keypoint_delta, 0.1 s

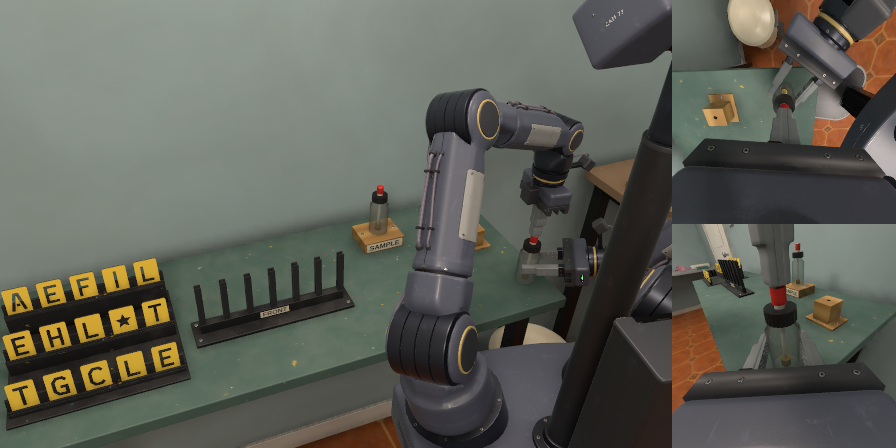R 422 845 1054, -95 20 24, 24 0 97, 42. L 423 759 1054, 0 100 0, 25 0 -97, 0. Base. Camera 894, 0 58 82, 100 -1 0

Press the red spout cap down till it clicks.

R500500501501500504499500495 L500498501501500499501500499 B500500500
